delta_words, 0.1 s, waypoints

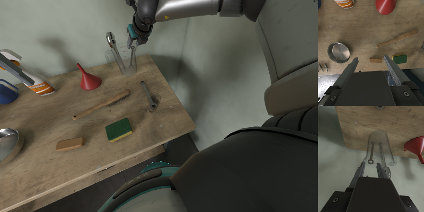R -123 260 526, -42 71 57, -83 -5 -55, 35. L -395 199 197, 0 100 0, 92 0 39, 80. Camera 434, 0 83 55, 100 0 0

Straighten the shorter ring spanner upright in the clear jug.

R left 7 down 11 away 11 tipaway 0 L near 1
